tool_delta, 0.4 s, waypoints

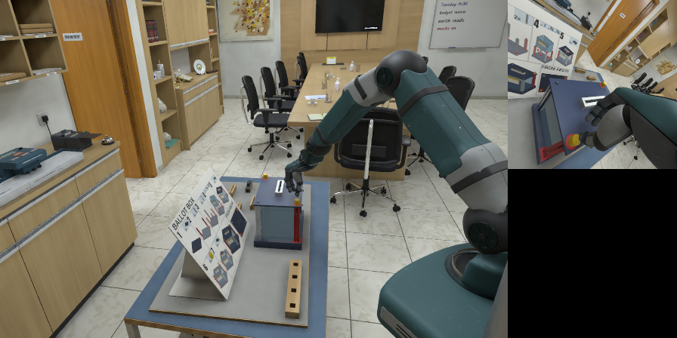R 118 564 1052, 0 100 0, -45 0 90, 21, tips 15 29 124, 21 64 126, 4 65 125. Base. Camera 807, -2 41 91, 100 4 0

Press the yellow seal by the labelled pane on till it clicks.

R503480500500500500487t500506500i500490500m500492500 B500500500
